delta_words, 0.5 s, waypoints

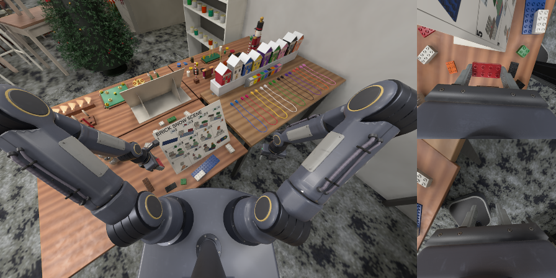R 324 723 316, 0 100 0, 98 0 -22, 42. L -271 709 284, 19 97 16, 63 0 -77, 62. Base. Head 0 58. Camera 835, 0 85 53, 100 0 0

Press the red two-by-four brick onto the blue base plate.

R right 0 L right 71 up 126 near 8 ccw 24 close 10 B500500500 E500499
